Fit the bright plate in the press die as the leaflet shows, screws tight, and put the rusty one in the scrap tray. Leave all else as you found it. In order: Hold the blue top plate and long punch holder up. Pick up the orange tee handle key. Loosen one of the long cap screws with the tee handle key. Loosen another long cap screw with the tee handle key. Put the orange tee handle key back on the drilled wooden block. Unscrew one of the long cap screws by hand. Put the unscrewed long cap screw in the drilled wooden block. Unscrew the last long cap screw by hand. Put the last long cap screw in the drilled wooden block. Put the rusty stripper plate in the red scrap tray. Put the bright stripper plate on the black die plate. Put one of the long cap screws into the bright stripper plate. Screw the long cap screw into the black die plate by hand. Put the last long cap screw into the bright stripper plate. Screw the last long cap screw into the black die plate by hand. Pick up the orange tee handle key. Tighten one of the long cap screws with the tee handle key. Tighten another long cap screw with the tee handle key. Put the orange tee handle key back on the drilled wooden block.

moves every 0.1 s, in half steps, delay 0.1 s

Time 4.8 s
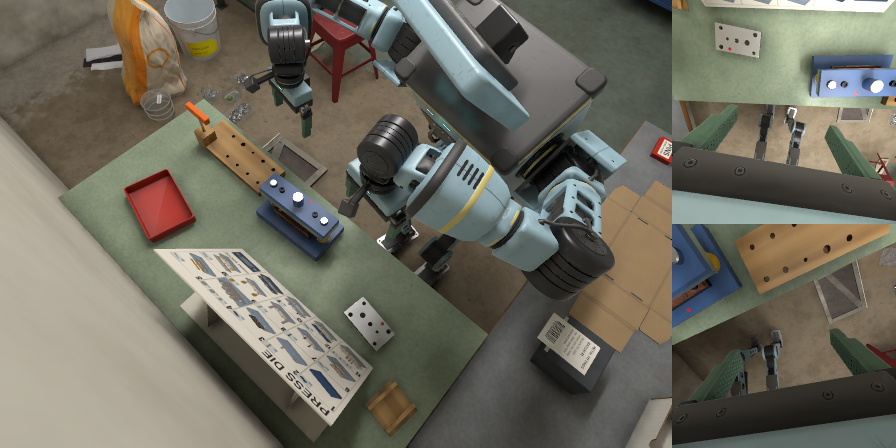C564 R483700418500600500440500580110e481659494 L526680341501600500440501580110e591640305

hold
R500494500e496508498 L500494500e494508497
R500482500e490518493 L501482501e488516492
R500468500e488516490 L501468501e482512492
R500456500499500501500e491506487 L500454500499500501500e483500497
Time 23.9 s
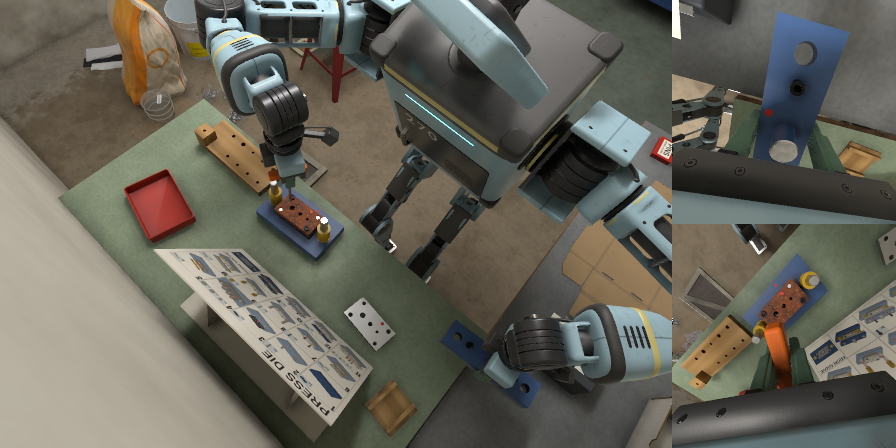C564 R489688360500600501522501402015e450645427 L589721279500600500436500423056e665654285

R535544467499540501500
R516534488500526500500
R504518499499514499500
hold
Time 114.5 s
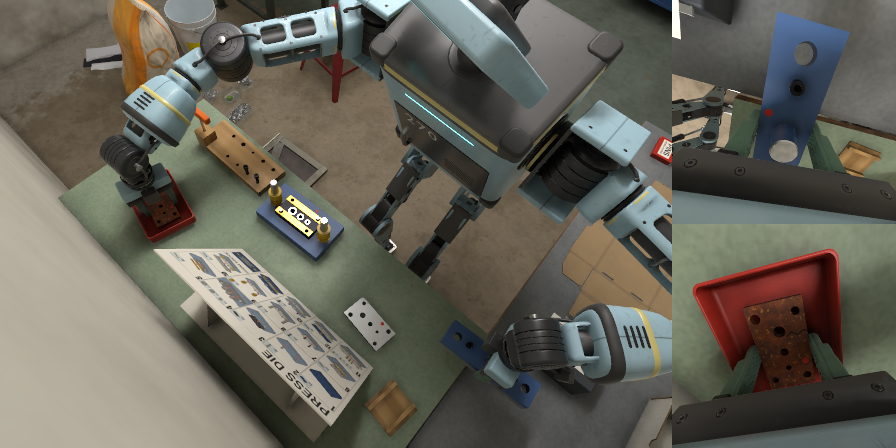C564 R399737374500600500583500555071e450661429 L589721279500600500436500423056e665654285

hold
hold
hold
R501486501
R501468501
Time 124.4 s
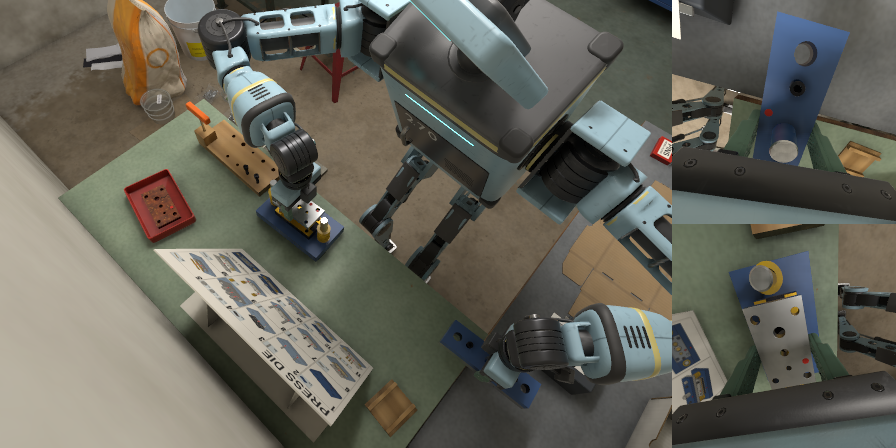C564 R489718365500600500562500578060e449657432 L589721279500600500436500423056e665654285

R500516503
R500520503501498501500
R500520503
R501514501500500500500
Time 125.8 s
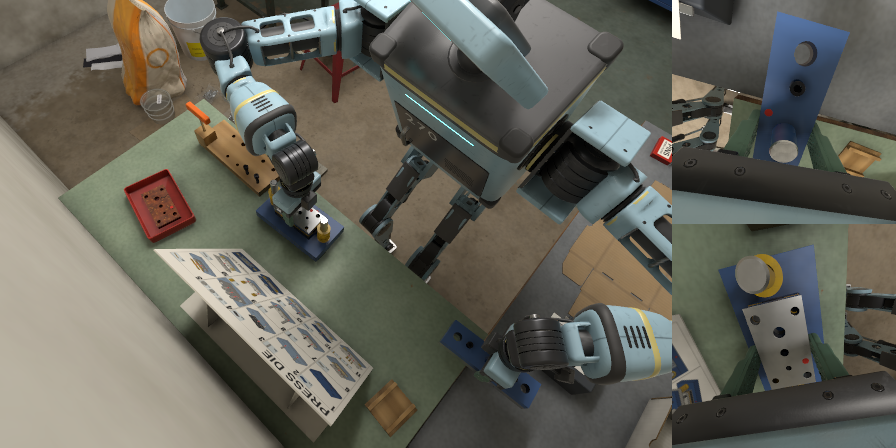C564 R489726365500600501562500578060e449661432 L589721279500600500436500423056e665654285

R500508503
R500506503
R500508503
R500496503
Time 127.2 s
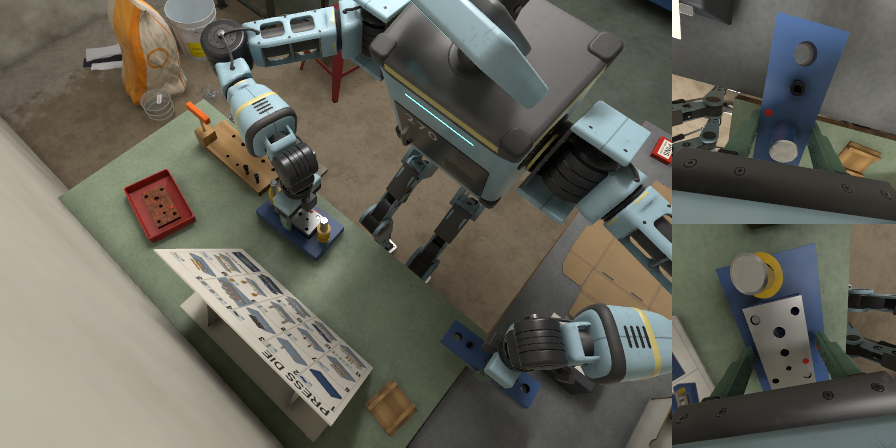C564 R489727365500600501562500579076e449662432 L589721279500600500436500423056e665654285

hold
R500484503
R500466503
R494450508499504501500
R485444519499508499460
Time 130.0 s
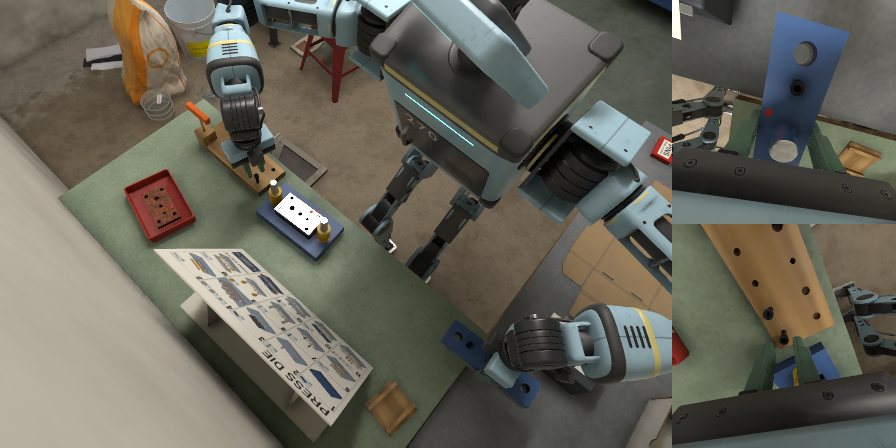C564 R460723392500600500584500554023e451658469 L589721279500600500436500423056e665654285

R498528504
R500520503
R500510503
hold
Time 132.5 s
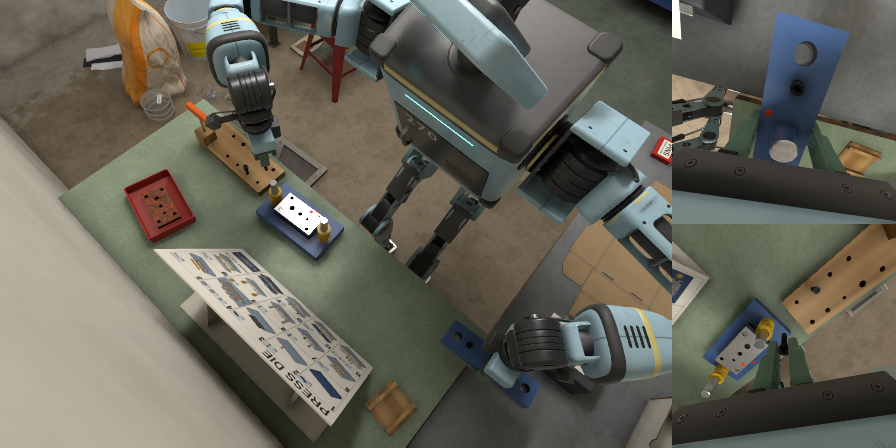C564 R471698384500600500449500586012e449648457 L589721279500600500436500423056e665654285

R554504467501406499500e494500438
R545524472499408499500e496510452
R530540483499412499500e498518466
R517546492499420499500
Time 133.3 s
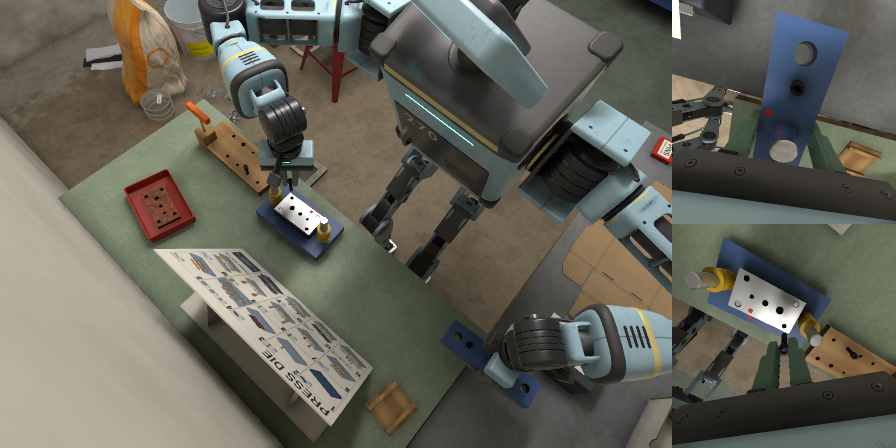C564 R484707376500600501400500495012e448653445 L589721279500600500436500423056e665654285

hold
hold
R500512503
R499524501
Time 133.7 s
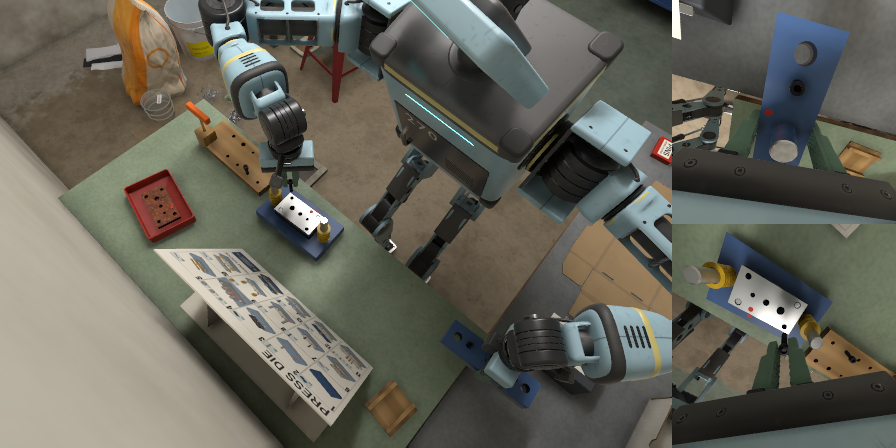C564 R484708376501600501400501492012e448653445 L589721279500600500436500423056e665654285

R499532501499500501500
R501530501
R501524501
R500514503
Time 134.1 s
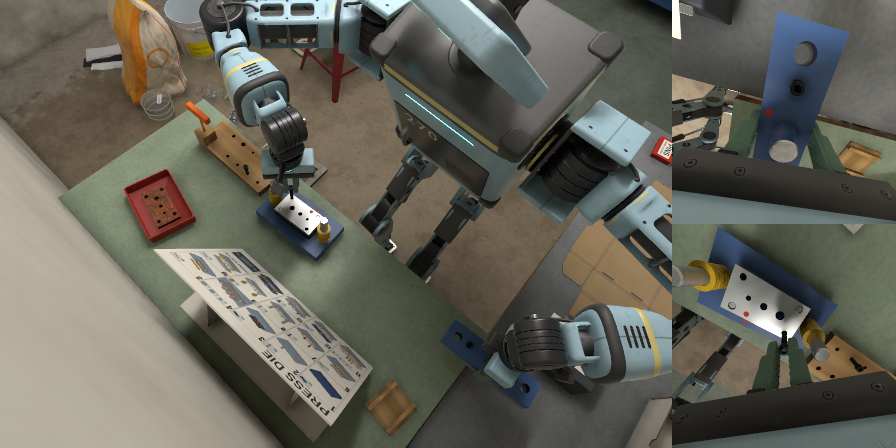C564 R484714376500600500400500492012e448657445 L589721279500600500436500423056e665654285

hold
hold
R500500503
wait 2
R500504503500496500500
R500510503500490500500
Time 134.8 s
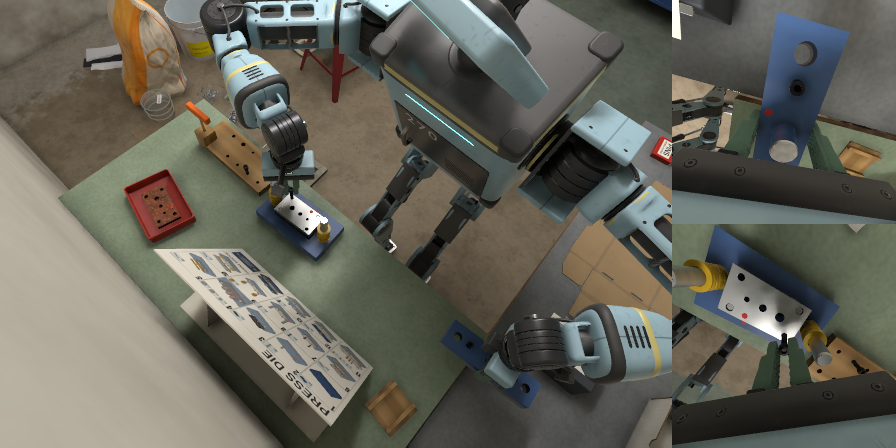C564 R484716376500600500400500492012e448658445 L589721279500600500436500423056e665654285

R500518503500482500500
R500524503500476500500
R500524503500476500500
R500522503497480500500
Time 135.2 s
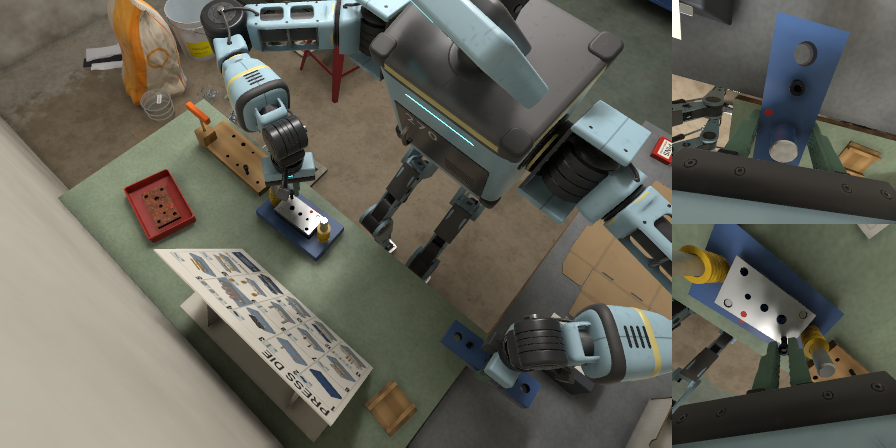C564 R484720376500600501402500480012e448660445 L589721279500600500436500423056e665654285

R498516504497488500500
R498510504500494500500
R500506503
hold
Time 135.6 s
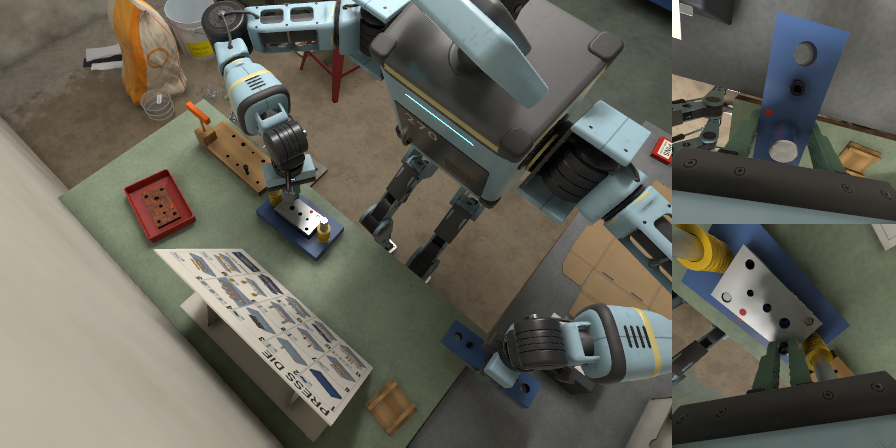C564 R484724376500600500405500469012e448661445 L589721279500600500436500423056e665654285

hold
R499502501500550500500e499496499
R499502501499598501500
R499500501499616501500
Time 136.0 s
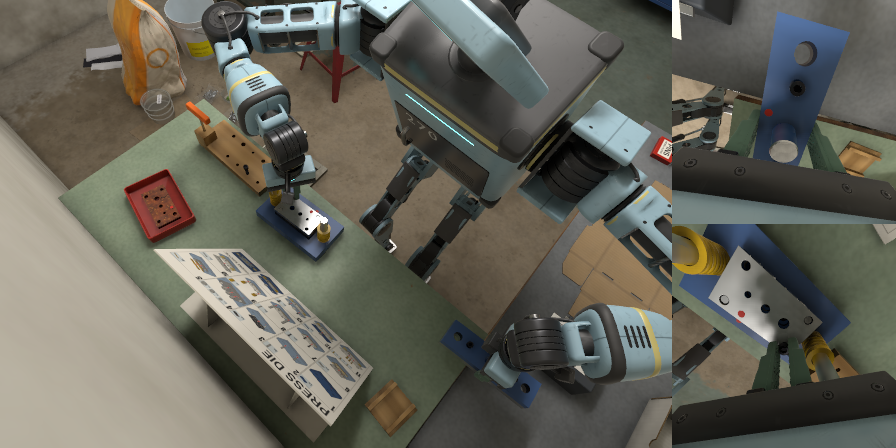C564 R484724376500600500400500494012e448661445 L589721279500600500436500423056e665654285

R499500501500618500500
R499500501500618500500
R499500501499616501500e501504501
R499500501500618503500
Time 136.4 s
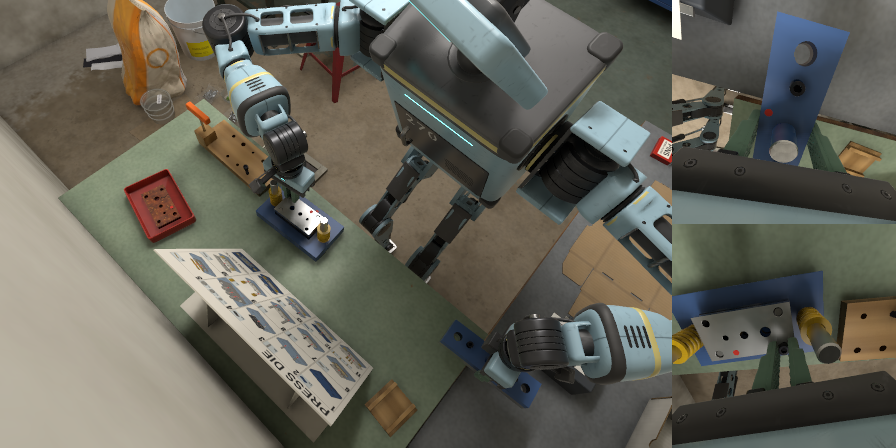C564 R484724376501600500432500573012e448663445 L589721279500600500436500423056e665654285

R499500501501618501500
R499500501499616501500
R499500501499616501500e500504503
R499500501499618501500
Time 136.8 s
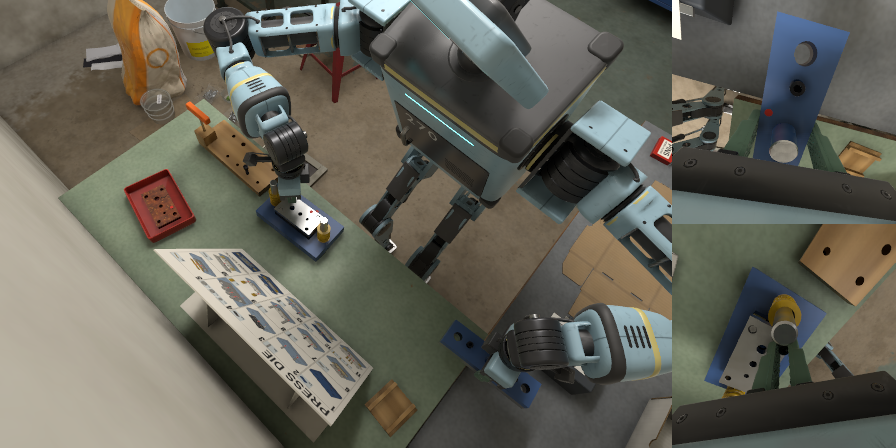C564 R484724376500600500514500599012e449665445 L589721279500600500436500423056e665654285

R499500501499616501500
R499500501499616501500
R499500501499616501500e501504501
R499500501500616503500
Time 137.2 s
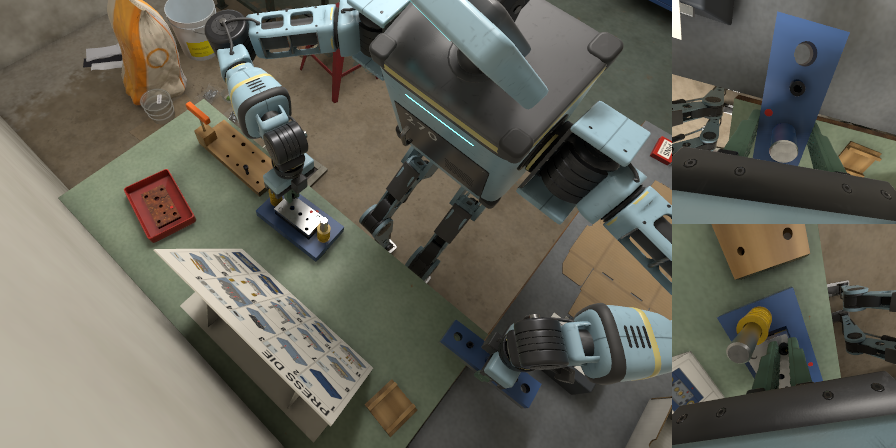C564 R484724376500600500585500552012e449667446 L589721279500600500436500423056e665654285

R499500501500616503500
R499500501499616501500
R499500501499618501500e501506501
R499500501499616501500
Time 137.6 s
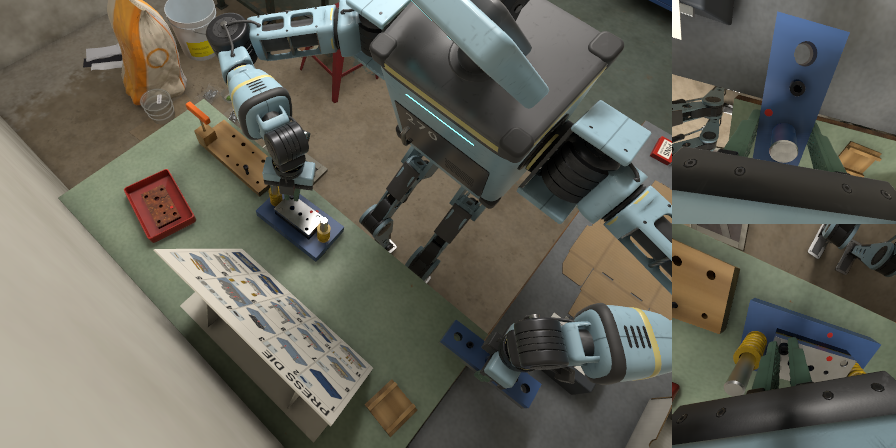C564 R484724376500600500597500477012e449669446 L589721279500600500436500423056e665654285

R499500501499616501500
R497500503500618500500
R497500503500616500500e501506499
R497500503500616503500
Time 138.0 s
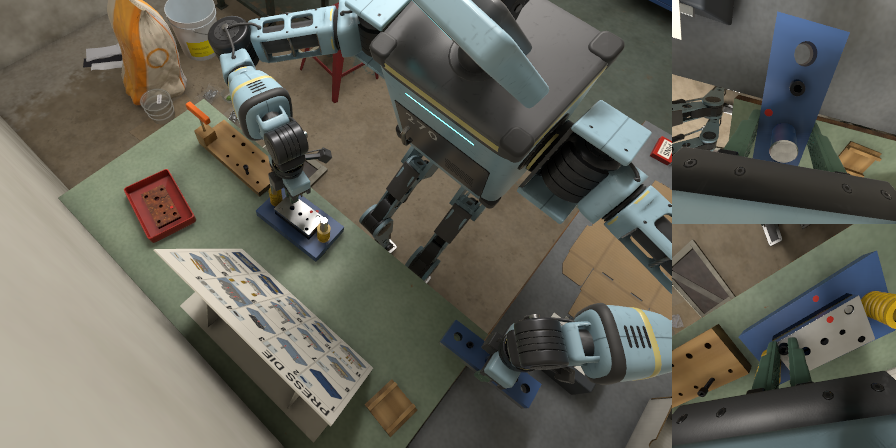C564 R484724376501600500534500406012e450671446 L589721279500600500436500423056e665654285

R497500503500616503500
R497500503501616501500
R497500503500610500500e501506499
R497500503499568501500
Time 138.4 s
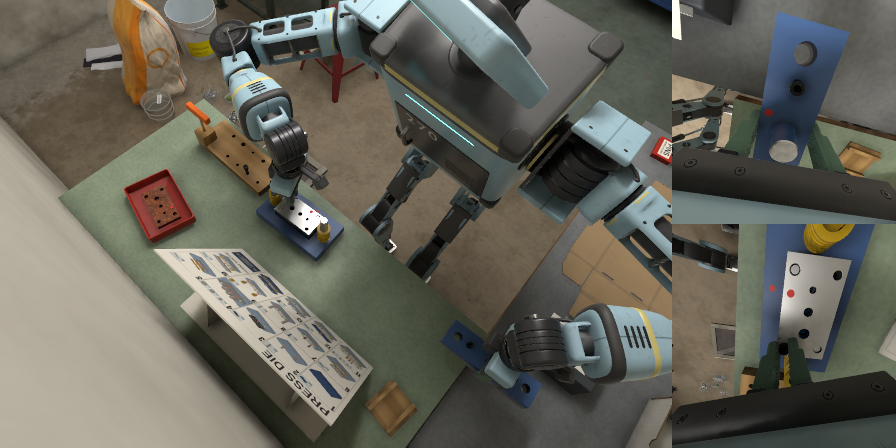C564 R484724376500600500458500409012e450674446 L589721279500600500436500423056e665654285

hold
hold
R497498503500500500500
hold
hold
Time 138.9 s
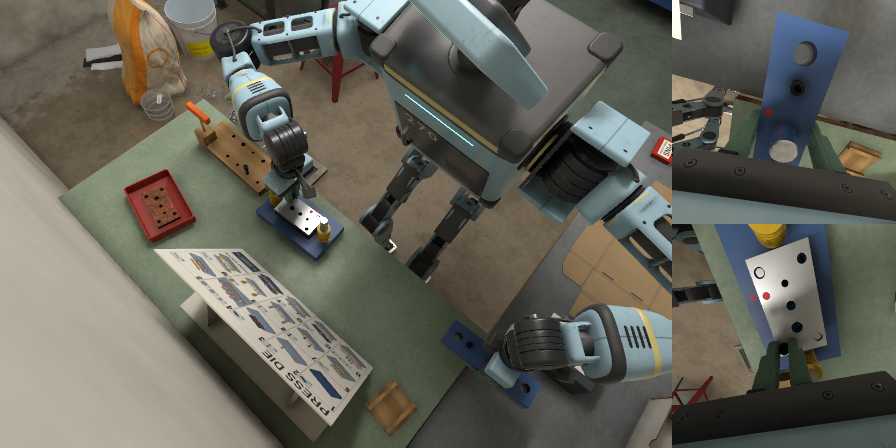C564 R484724376501600500433500426012e450674446 L589721279500600500436500423056e665654285

R500500503500500500500
hold
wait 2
R497500503500452500510
R497500503500404500508
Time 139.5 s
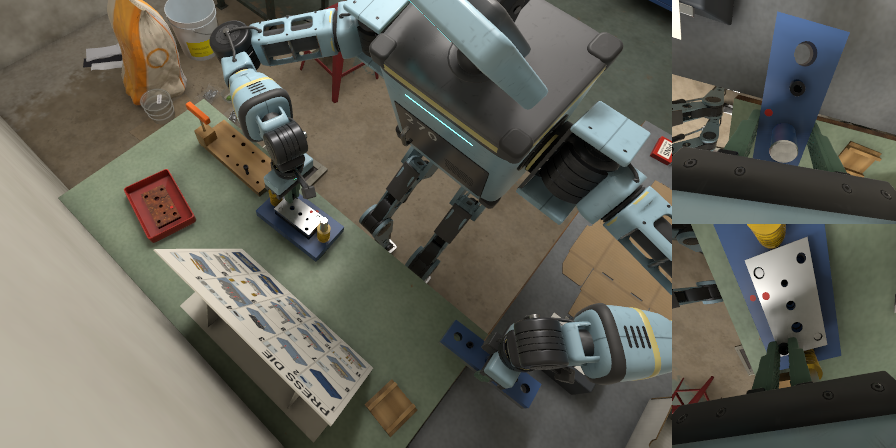C564 R484724376501600500436500423013e450674446 L589721279500600500436500423056e665654285

R500498503500386500500
R501498501500382500500e496484498
R501500501499382499500
R500500503499386499500
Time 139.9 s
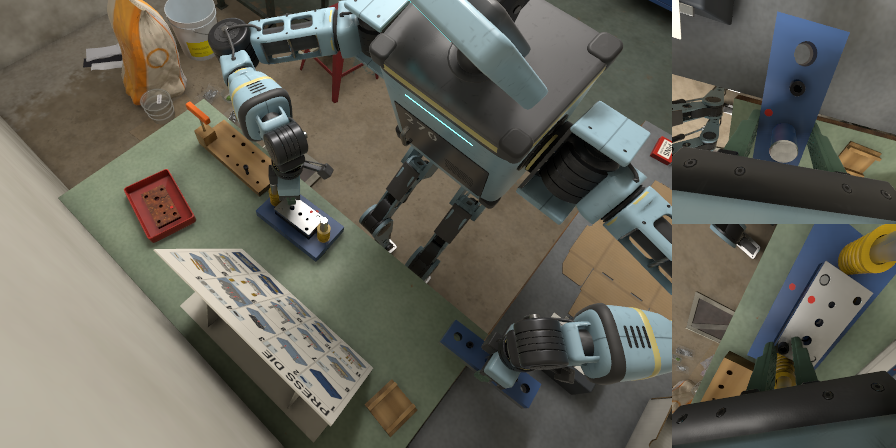C564 R484724376500600500517500402020e450672446 L589721279500600500436500423056e665654285

R500500503500388500500
R500498503500388500500e497486497
R500498503500388500500
R500500503499388499500
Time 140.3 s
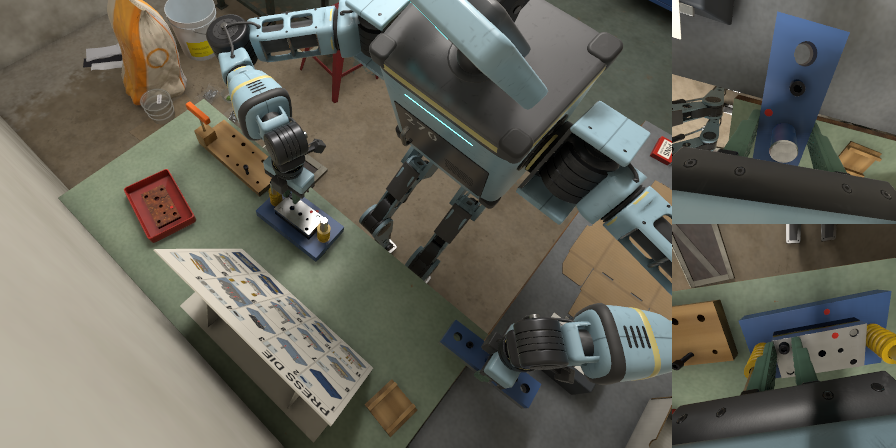C564 R484724376499600500591501458020e449669446 L589721279500600500436500423056e665654285

R500500503500388497500
R500500503500388500500e499488499
R500500503500388500500
R500498503499388499500
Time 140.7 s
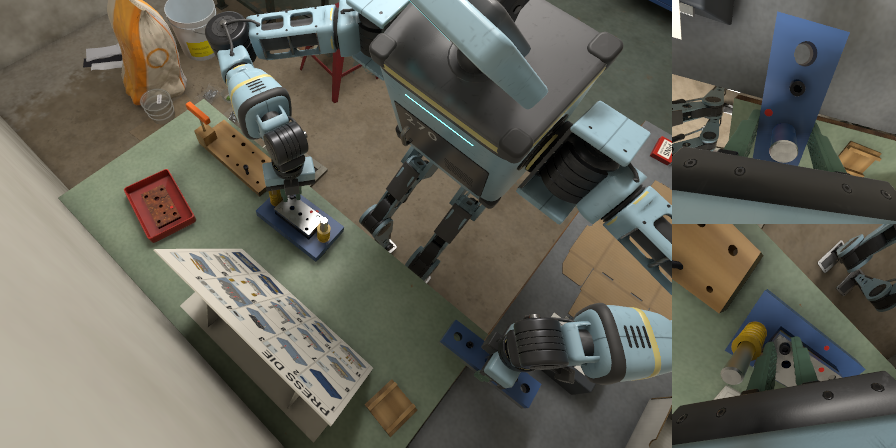C564 R484724376499600500595500531020e449668446 L589721279500600500436500423056e665654285

R500498503500388497500
R500500503500388500500e497488497
R500500503500388500500
R500498503499388499500
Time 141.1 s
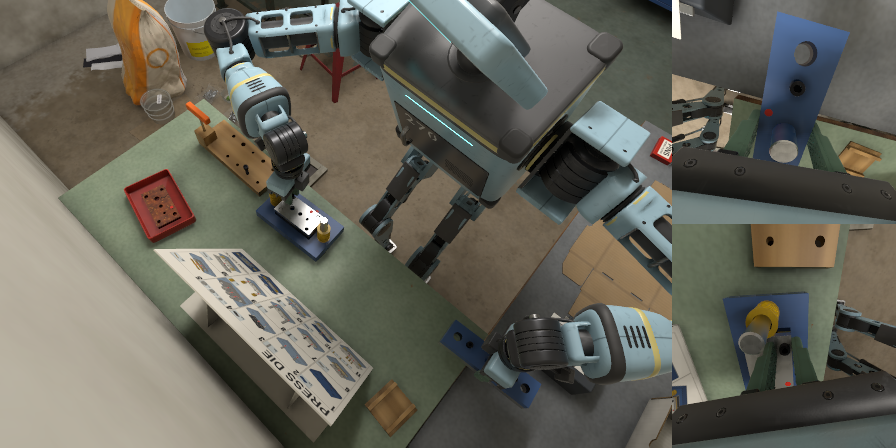C564 R484724376500600500539500592020e449666445 L589721279500600500436500423056e665654285

R500498503499388499500
R500500503500388500500e499488499
R500500503500388500500
R499500501500388500500
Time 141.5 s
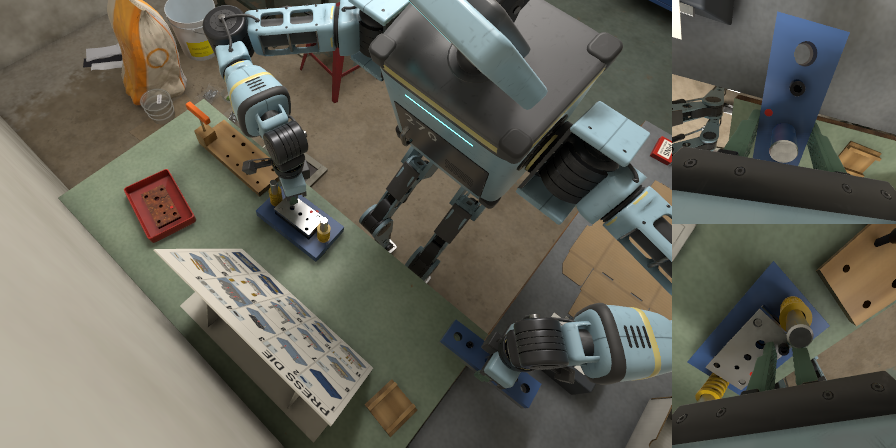C564 R484724376500600500447500585020e448663445 L589721279500600500436500423056e665654285

R500500503501388499500
R500500503501388499500e499490496
R500500503499398499488
R501498501499474501500
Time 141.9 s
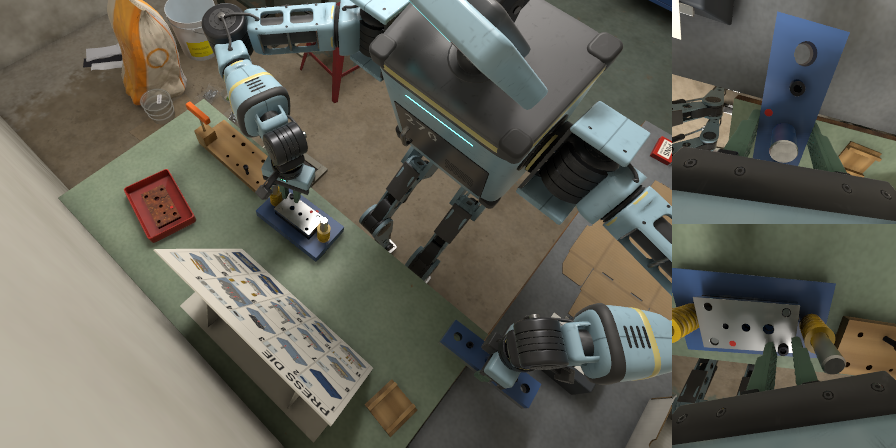C564 R483724376500600500402500518015e448662445 L589721279500600500436500423056e665654285

R500500503500562500500
R498500504500604500500e501504501
R498500504500612500500
R500500503500612503500
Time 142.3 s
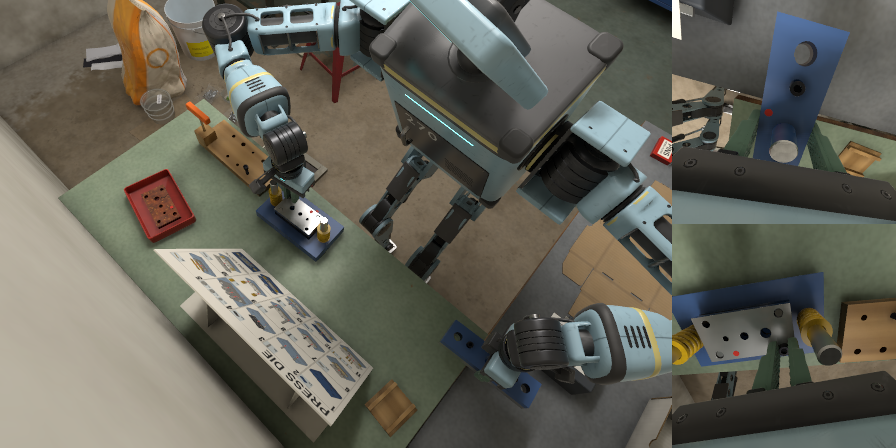C564 R484724376500600500424500565012e448663445 L589721279500600500436500423056e665654285

R500498503501614501500
R500498503500612500500e500504500
R500498503499612501500
R500498503499612501500
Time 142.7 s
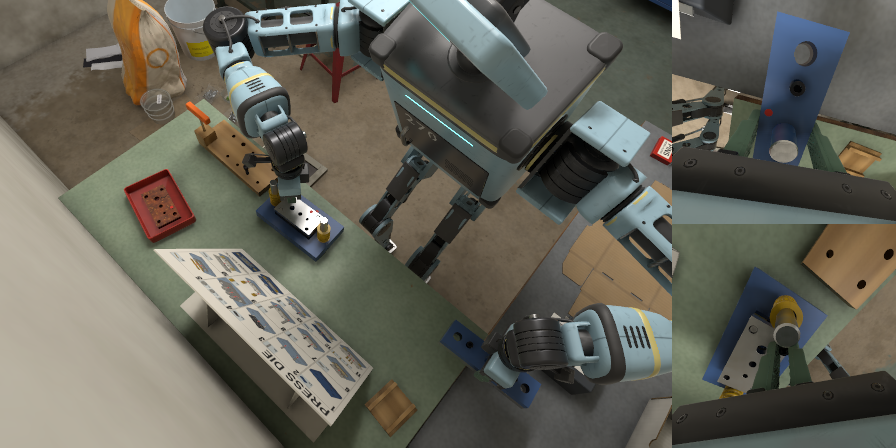C564 R484724376500600500510500600012e448665445 L589721279500600500436500423056e665654285

R500498503499612501500
R500498500499612501500e500504500
R500498500499612501500
R500498500499614501500
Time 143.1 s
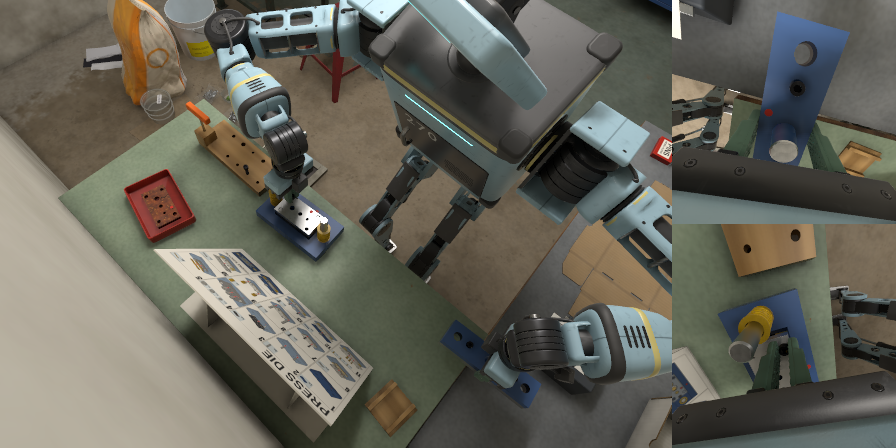C564 R484724376500600500575500567012e449666446 L589721279500600500436500423056e665654285

R500498500499614501500e501506499
R499498501499612501500
R497498500499612501500
R497498500499612501500
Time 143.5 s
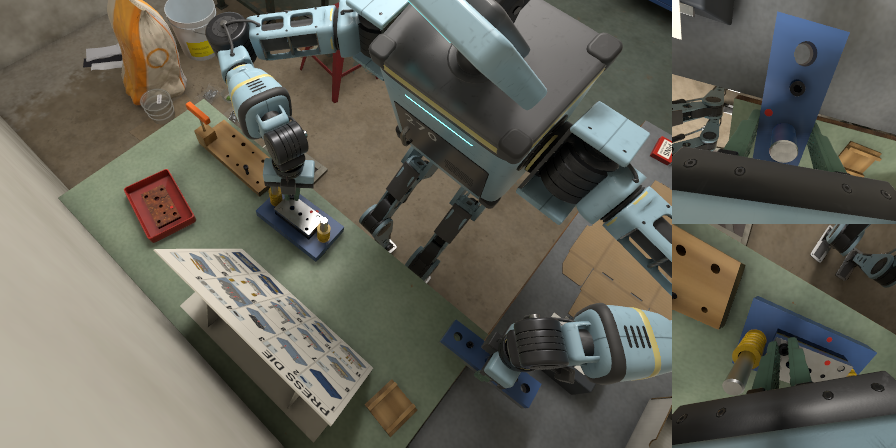C564 R484724376500600500599500487012e449668446 L589721279500600500436500423056e665654285

R497498500500612503500e501504499
R497498500500612503500
R497498500499614501500
R496498501499614501500e500506500
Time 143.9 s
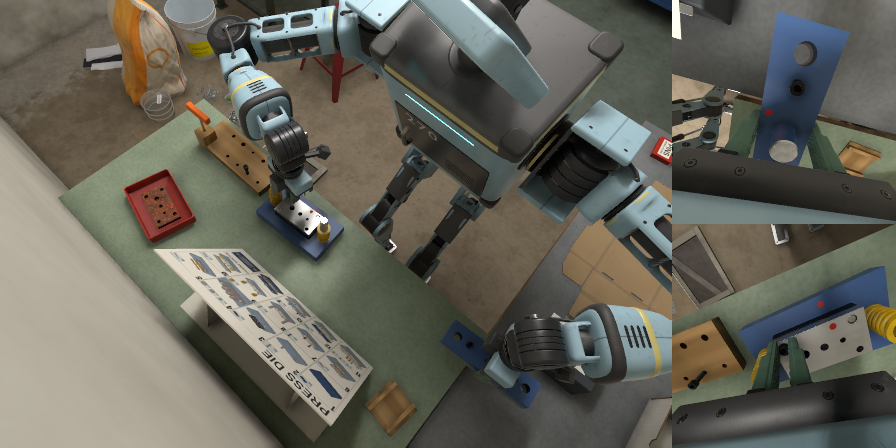C564 R484724376500600500555500416012e449670446 L589721279500600500436500423056e665654285

R496498501500612503500
R496498501500612503500
R496498501500612503500
R496498501499610501500e503508503
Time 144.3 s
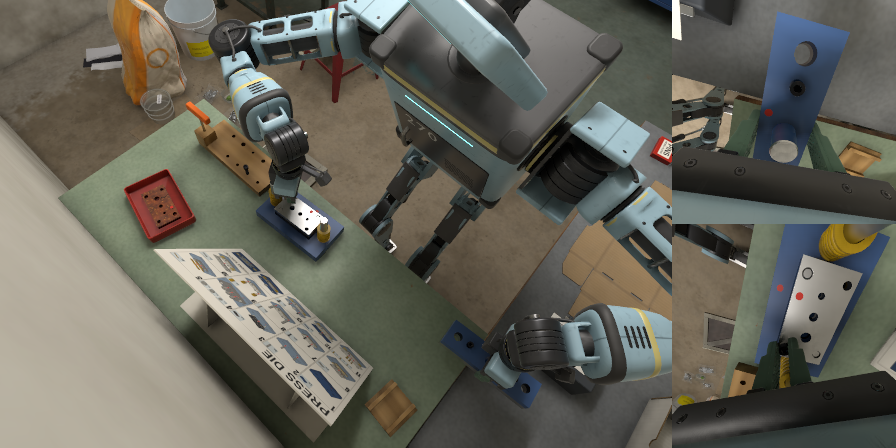C564 R484724376500600500463500407012e450673446 L589721279500600500436500423056e665654285

R497498503499578501500
R496498504501534501500
hold
hold
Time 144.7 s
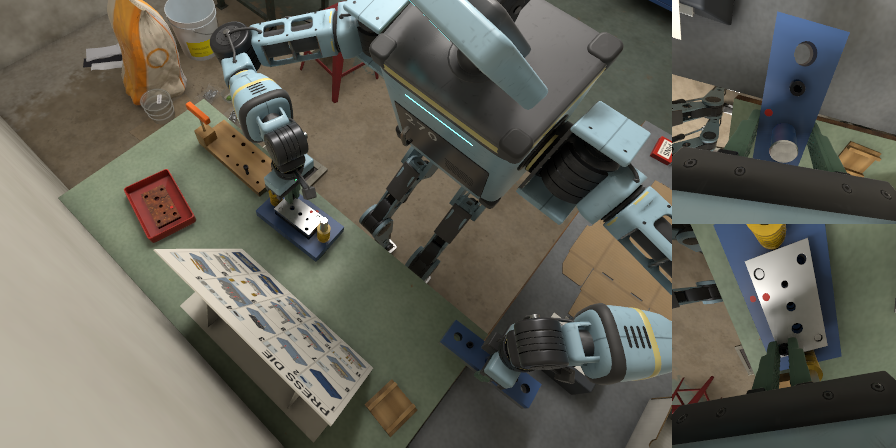C564 R484724376500600500432501426012e450674446 L589721279500600500436500423056e665654285

R500500503500500500500
hold
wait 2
R497498503500450500510
R496498504500404500508
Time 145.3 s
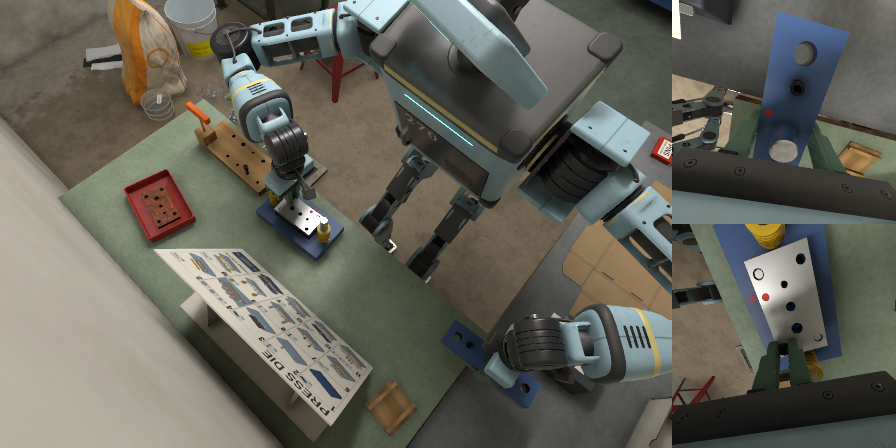C564 R484724376500600501436501423012e450674446 L589721279500600500436500423056e665654285

R498498504499388499500
R500500503499382499500e497484500
R500500503500384500500
R500498503500386500500
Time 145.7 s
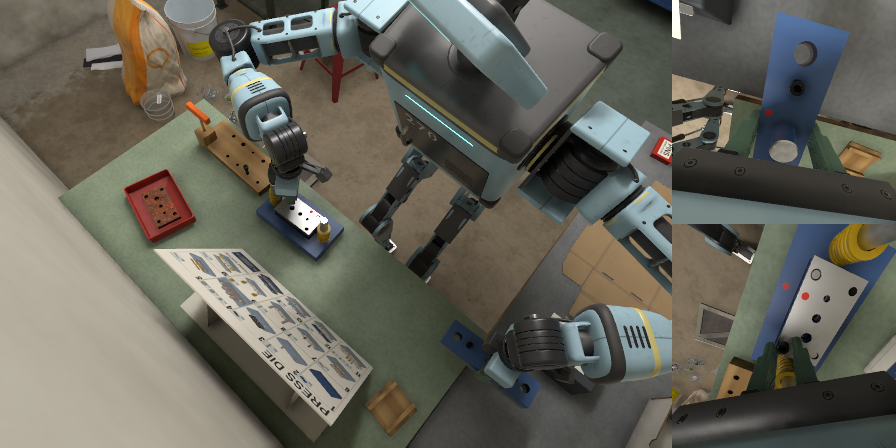C564 R483724376500600500517500401020e449671446 L589721279500600500436500423056e665654285

R501500501499388499500
R500500503499386499500
R500498503500388500500e497486500
R500498503500388500500
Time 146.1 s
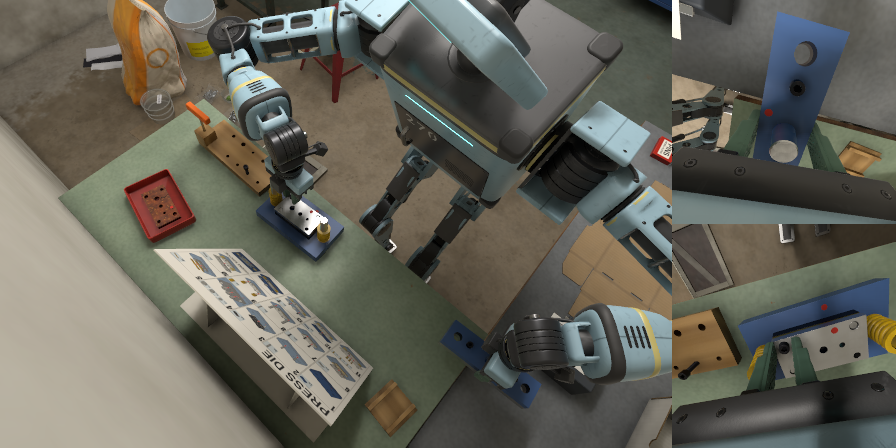C564 R484724376500600500586500448020e449669446 L589721279500600500436500423056e665654285

R500500503499388499500
R500500503500388497500
R500498503500388500500e497486497
R501500501500388500500
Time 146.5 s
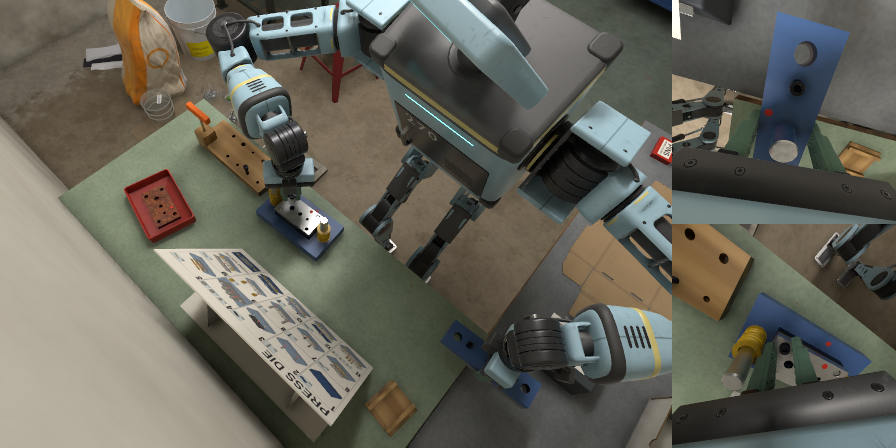C564 R484724376500600500598500520020e449668446 L589721279500600500436500423056e665654285

R500500503500388500500
R499498501500386497500
R500500503500388497500e499488499
R500500503500388500500
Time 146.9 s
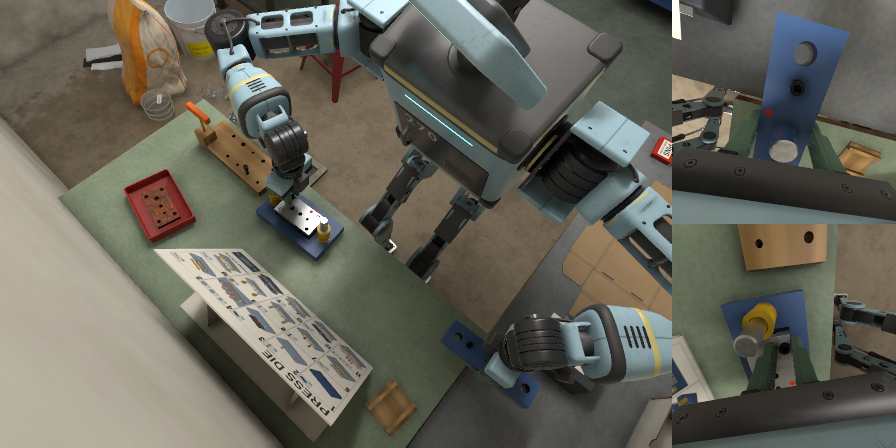C564 R484724376500600500539500592020e448666445 L589721279500600500436500423056e665654285

R500498503500388500500
R500500503499388499500
R500500503499386499500e500488500
R500500503500386500500
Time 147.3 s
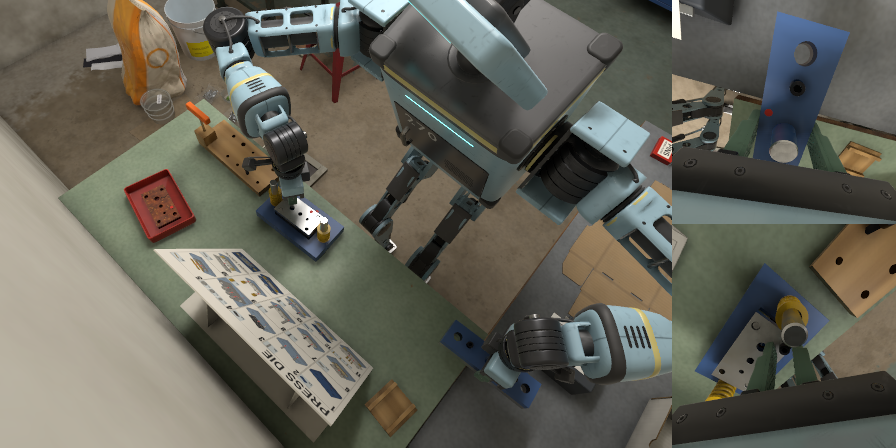C564 R484724376500600500467500594020e448665445 L589721279500600500436500423056e665654285

R501498501500388500500
R500500503501390499500
R500498503499398499488
R500500503500474500500e499492499
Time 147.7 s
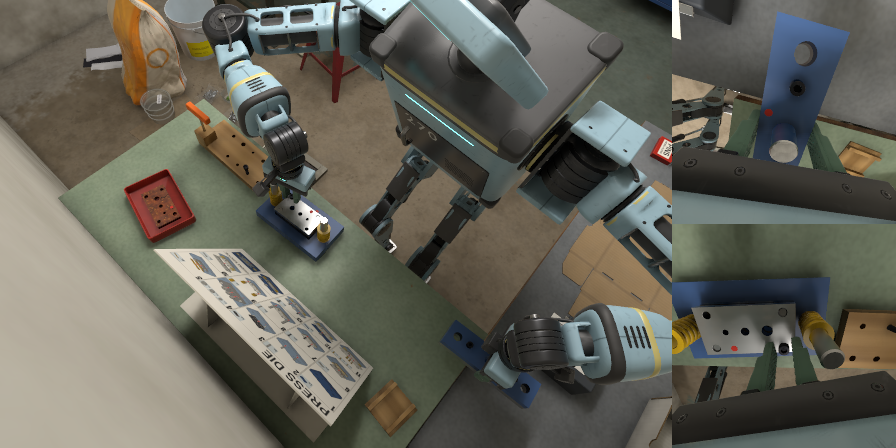C564 R484724376500600500407500536020e448663445 L589721279500600500436500423056e665654285

R500500503500562500500
R497500503500604500500
R499500501499612501500
R500500503500612503500
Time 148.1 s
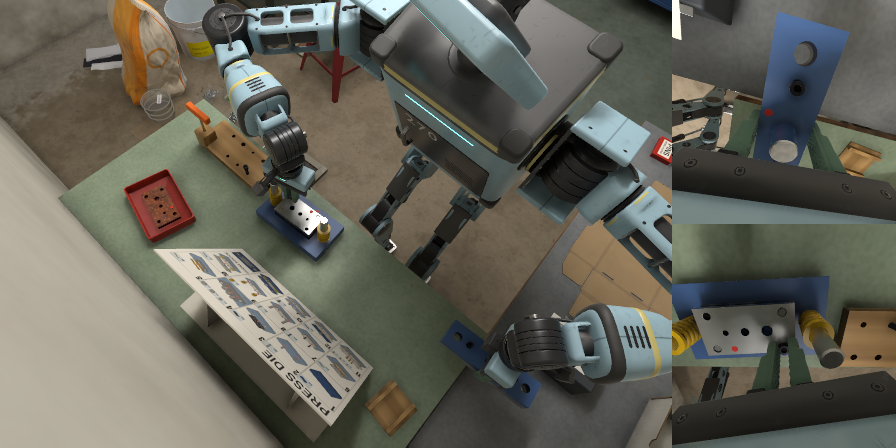C564 R484724376501600500424500565012e448664445 L589721279500600500436500423056e665654285

R500500503501614501500e500504500
R500498503500612500500
R499498501499612501500
R499498501499614501500
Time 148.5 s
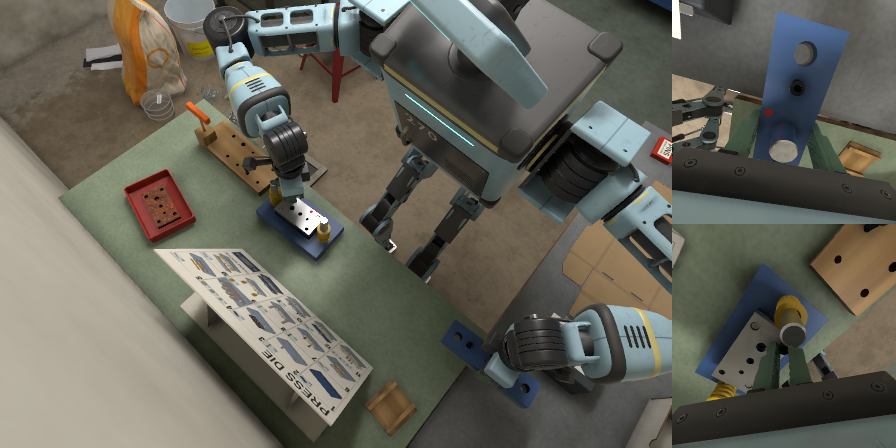C564 R484724376500600500489500599012e448665445 L589721279500600500436500423056e665654285

R499498501499614501500e500504500
R499498501499612501500
R499498501500612503500
R499498501500612503500
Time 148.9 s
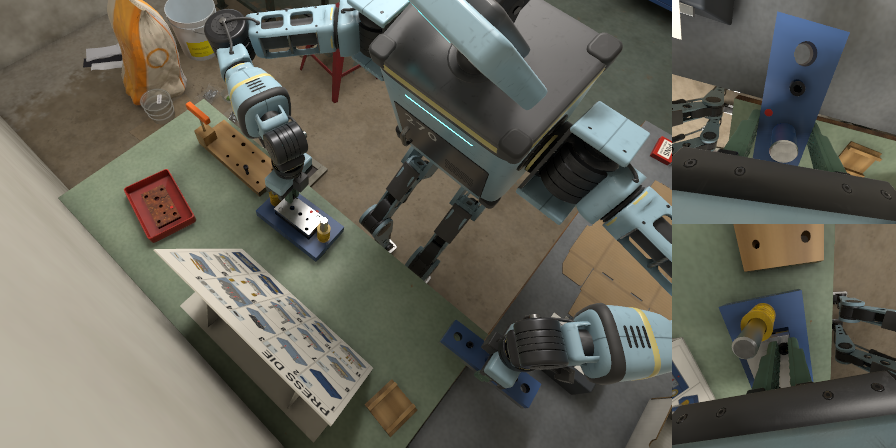C564 R484724376500600500576500565012e449667446 L589721279500600500436500423056e665654285

R499498501499612501500e501504501
R499498501499612501500
R499498501499612501500
R499498501499614501500
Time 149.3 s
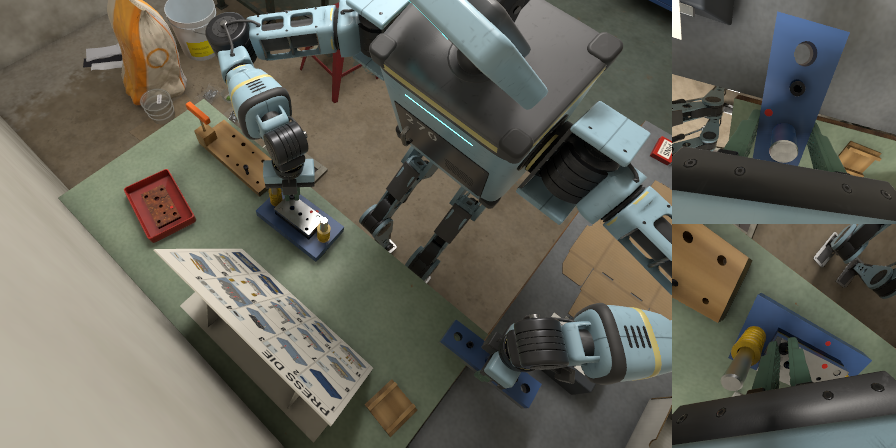C564 R484724376500600500600500497012e449668446 L589721279500600500436500423056e665654285

R499498501500614503500e500504500
R499498501500612503500
R497498503499612501500
R497498503499612501500
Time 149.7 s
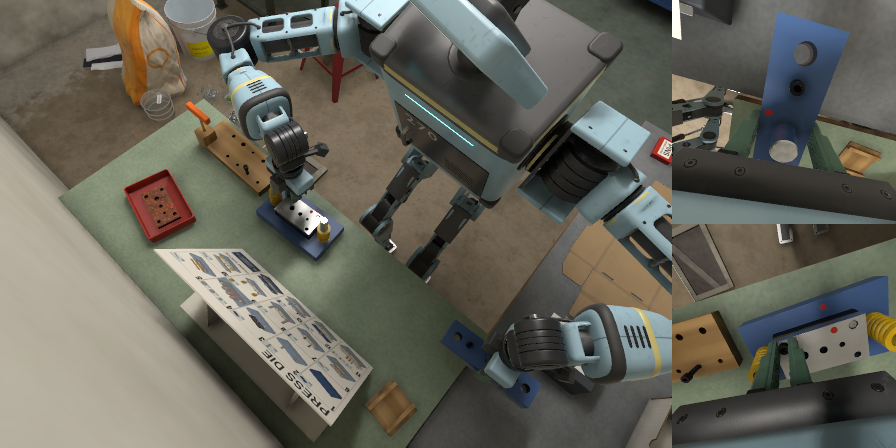C564 R484724376500600500554500416012e450671446 L589721279500600500436500423056e665654285

R497498503501612501500e500502497
R497498503501612501500
R497498503500614503500
R497498503500612503500
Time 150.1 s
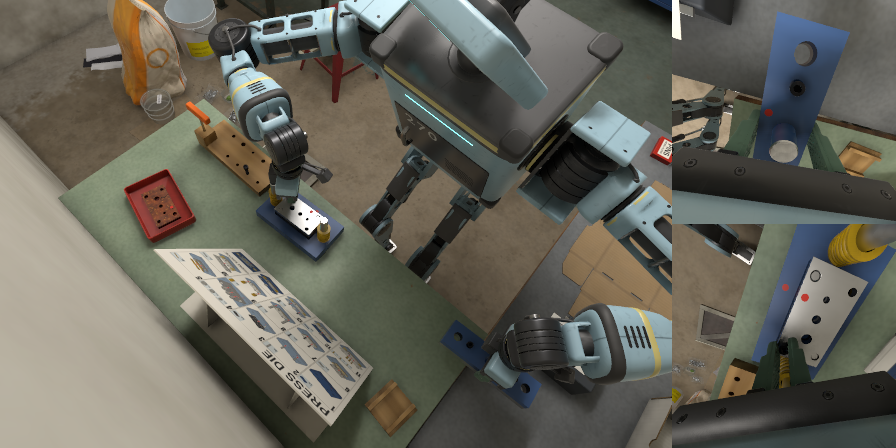C564 R484724376500600500472500404012e450673446 L589721279500600500436500423056e665654285

R497498503500578500500
R497498503500530500500
hold
hold
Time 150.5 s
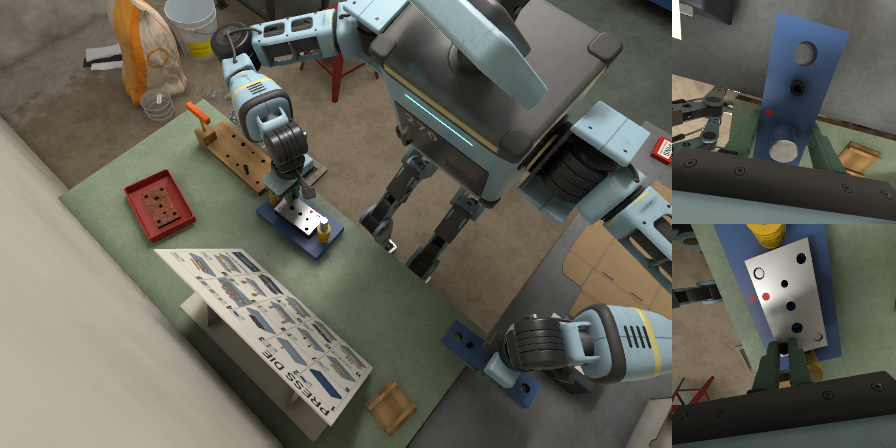C564 R484724376501600500432501426012e450675446 L589721279500600500436500423056e665654285

R500500503500500500500
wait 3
R497498503500452500510
R497498503500404500508
R500498503500386500500
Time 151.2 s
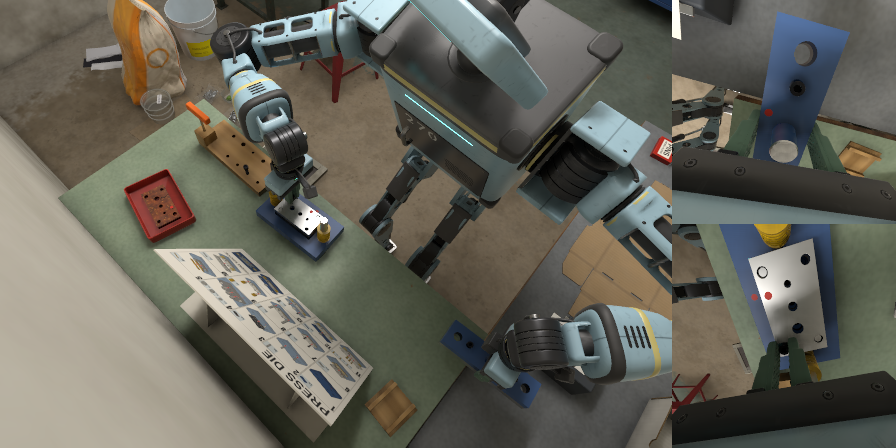C564 R484724376500600500443501418019e450674446 L589721279500600500436500423056e665654285

R500498503499384499500e497484500
R500500503499384499500
R500500503500388500500
R500500503500386500500
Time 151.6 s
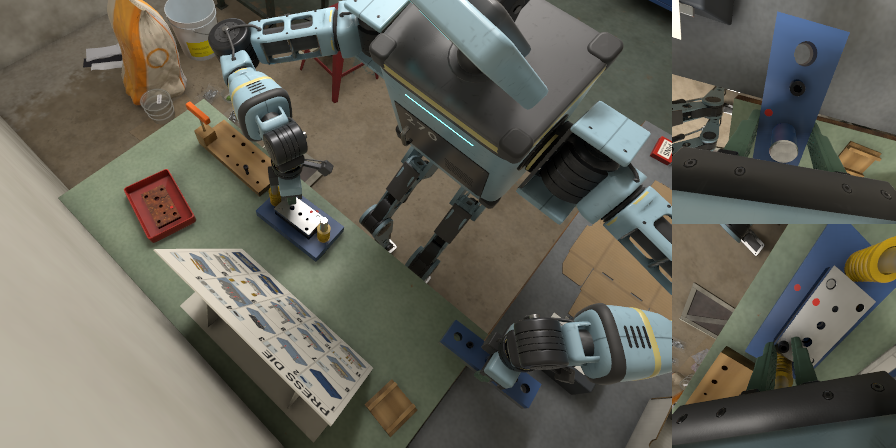C564 R483724376500600500526500404020e450672446 L589721279500600500436500423056e665654285

R500500503499386499500e497486500
R500500503499388499500
R500498503499390499500
R500498503500388500500
